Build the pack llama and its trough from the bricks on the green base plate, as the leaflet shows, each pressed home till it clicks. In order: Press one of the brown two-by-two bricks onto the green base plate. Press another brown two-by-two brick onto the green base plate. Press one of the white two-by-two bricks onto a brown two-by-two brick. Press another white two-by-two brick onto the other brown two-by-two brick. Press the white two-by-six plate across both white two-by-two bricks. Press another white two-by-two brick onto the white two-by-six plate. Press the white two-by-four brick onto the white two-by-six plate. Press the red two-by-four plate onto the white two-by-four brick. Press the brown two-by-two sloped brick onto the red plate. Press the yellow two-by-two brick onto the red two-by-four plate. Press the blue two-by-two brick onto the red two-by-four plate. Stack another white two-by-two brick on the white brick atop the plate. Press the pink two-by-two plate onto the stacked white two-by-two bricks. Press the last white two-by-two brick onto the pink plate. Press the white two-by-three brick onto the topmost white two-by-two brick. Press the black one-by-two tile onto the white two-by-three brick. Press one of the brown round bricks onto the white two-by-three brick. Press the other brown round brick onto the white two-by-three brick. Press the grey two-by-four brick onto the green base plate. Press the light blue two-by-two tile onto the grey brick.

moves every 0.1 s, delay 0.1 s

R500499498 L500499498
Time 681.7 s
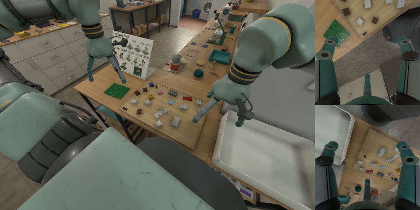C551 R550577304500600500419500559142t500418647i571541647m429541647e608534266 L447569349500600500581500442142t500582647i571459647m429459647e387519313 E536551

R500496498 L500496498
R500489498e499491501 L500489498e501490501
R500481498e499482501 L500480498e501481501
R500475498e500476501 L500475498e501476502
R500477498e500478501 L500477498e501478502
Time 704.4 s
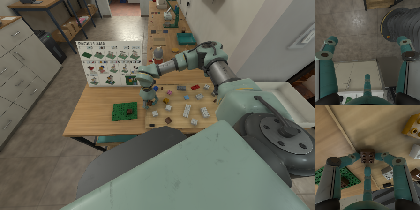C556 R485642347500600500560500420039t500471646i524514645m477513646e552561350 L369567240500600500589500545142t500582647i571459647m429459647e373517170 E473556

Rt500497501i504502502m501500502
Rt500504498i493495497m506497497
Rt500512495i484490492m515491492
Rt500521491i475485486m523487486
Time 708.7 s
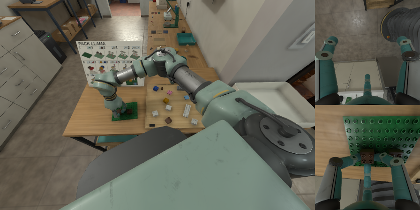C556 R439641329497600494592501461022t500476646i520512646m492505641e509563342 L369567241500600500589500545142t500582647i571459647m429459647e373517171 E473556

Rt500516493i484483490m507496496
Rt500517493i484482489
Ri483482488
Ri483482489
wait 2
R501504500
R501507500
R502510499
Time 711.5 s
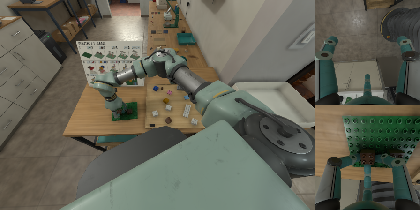C556 R440641329497600494592500461027t500474645i520516645m490507641e508563342 L369567241500600500589500545142t500582647i571459647m429459647e373517171 E473556

R500476506505500498500t500497500i503501500
R500480509505500498500i502500500m492504502
R500487509t500499501i503499501m489506504
Rt500499501i503499501m489506504
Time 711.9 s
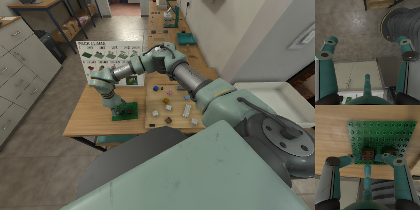C556 R439636331499600499592500461036t500471645i523516645m483510643e507558342 L369567240500600500589500545142t500582647i571459647m429459647e373517171 E473556

Rt500499501i503499501m491505503
R501498501t500499501
Rm497502501
Rt500499500m498501501
hold
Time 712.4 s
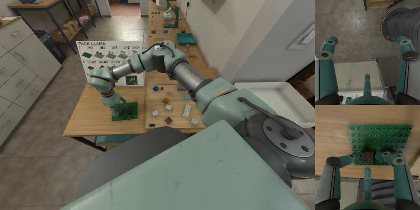C556 R439635332500600500592500461045t500469647i526515646m474515646e507557342 L369567240500600500589500545142t500582647i571459647m429459647e373517171 E473556

hold
Ri501500500
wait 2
R501499500t500505500i496498500m504497500
R501500500i496498500
hold
R502501500t500505500i496498500m504498500
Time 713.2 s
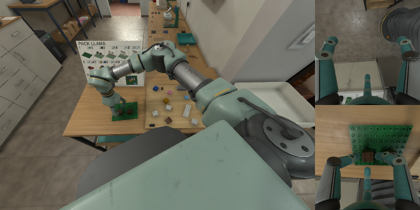C556 R439635332500600500592500461039t500473646i524514646m476513646e507557342 L369567240500600500589500545142t500582647i571459647m429459647e373517171 E473556

Rm504498500
R502500500t500505500i497498500m504498500
R501500500t500505500i496498500m504498500
R501500500m504498500
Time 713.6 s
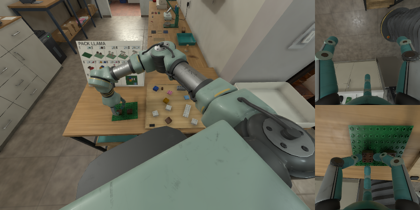C556 R439636332500600500592500461030t500478646i520512646m480511646e507557342 L369567240500600500589500545142t500582647i571459647m429459647e373517171 E473556

Rt500505500i496498500m504498500
R501500499t500505500i496498500m504498500
Ri496498500m504497500
R502500499t500505500i496498500m504497500
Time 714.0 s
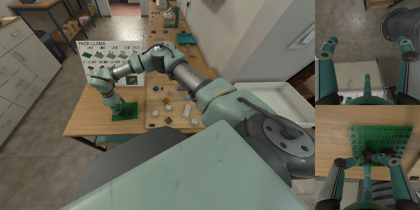C556 R439636332500600500592500461021t500483646i517510646m484509647e507558342 L369567240500600500589500545142t500582647i571459647m429459647e373517171 E473556

R502500499t500505500i496498500m504497500
Ri496498500m505498500
R501500500t500505500i496497500m505498500
R501501500t500505500i496497500m505498500
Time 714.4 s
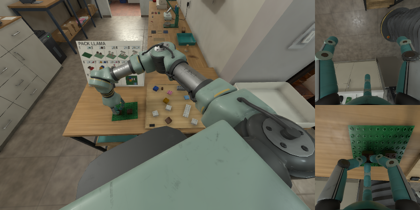C556 R439636332500600500592500461010t500489646i512508646m489506647e507558342 L369567240500600500589500545142t500582647i571459647m429459647e373517171 E473556

R501505500t500505500i496497500m505497500
R502510499t500504500i496497500m505497500
R502513499t500503500i496498500
R502516500i495498500
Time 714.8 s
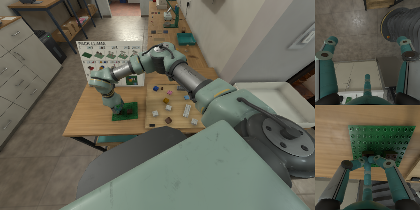C556 R439637333499600500592501461000t500493647i508505647m494504647e506559342 L369567241500600500589500545142t500582647i571459647m429459647e373517171 E473556

R502515500t500504498i496498498m504497497
R502514499t500509495i490494494m511492493
R502509499t500513493i485490490m517489489
R503503499t500514492i484489489m518488487
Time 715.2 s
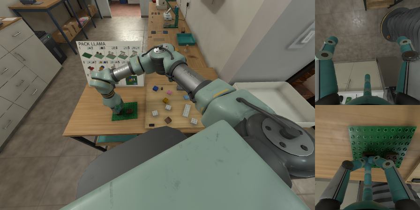C556 R438638334499600501592502461000t500495646i507505646m495505647e505559342 L369567241500600500589500545142t500582647i571459647m429459647e373517172 E473556

R504497498t500513493
R504492498
R504491498
hold
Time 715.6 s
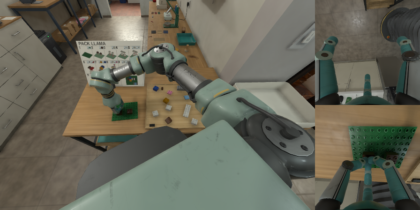C556 R439638333499600500592500461000t500495646i506504646m495505647e507559342 L369567241500600500589500545142t500582647i571459647m429459647e374517171 E473556

hold
hold
hold
R501498500
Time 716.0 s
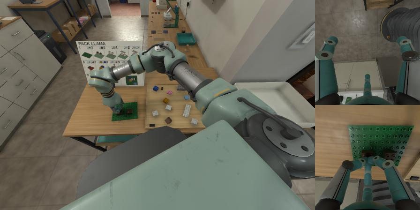C556 R439636332500600500592500461000t500495646i506504646m495505647e507557342 L369567240500600500589500545142t500582647i571459647m429459647e373517171 E473556

hold
Rt500507496i492495495m510493494
Rt500503498i497498498m505496497
Rt500502498m504497497
R502498500
Ri496498498m505497497
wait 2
R501493499m505497497
R503487499t500496500i502502500m498501499
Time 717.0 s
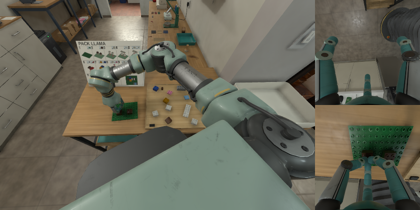C556 R439636332500600500592500461000t500493646i507505646m494505647e507557342 L369567240500600500589500545142t500582647i571459647m429459647e373517171 E473556

R513481498t500483501i513508501m485508501
R527480497500498500500t500473501i520512501m478513500
R547485496500496500500t500478500i519511500m479512500
R565492494500494500500t500487499
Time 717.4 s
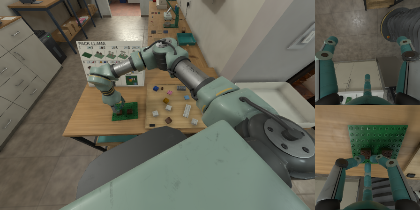C556 R443631332500600500592500462033t500474647i520512647m480513647e513553345 L369567240500600500589500545142t500582647i571459647m429459647e374517171 E473556

R578498493500493499500
R584501492500493499500m498501500
R585502492500493499500i501500500
R584503491500492500500t500501500m500499500
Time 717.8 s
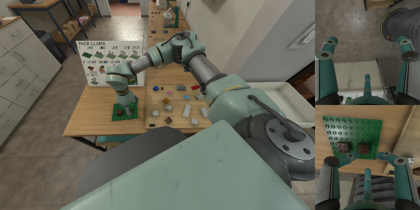C556 R462630331500600501594500467051t500466646i528517646m471518647e527551349 L369567240500600500589500545142t500582647i571459647m429459647e373517171 E473556

R582505491500493500500
R577506491500493500500
R562509493
R544510495
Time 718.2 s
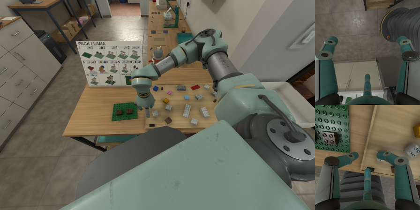C556 R489632328499600501597501475051t500467646i529517646m471517647e554551351 L369567240500600500589500545142t500582647i571459647m429459647e373517171 E473556

R525509497
hold
R505502499
hold
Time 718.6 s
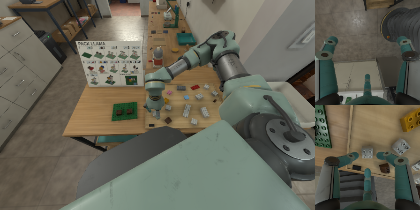C556 R497635327500600501597500477051t500467646i529517646m471517647e559552350 L369567241500600500589500545142t500582647i571459647m429459647e373517171 E473556

hold
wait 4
R501500499
hold
R501500499
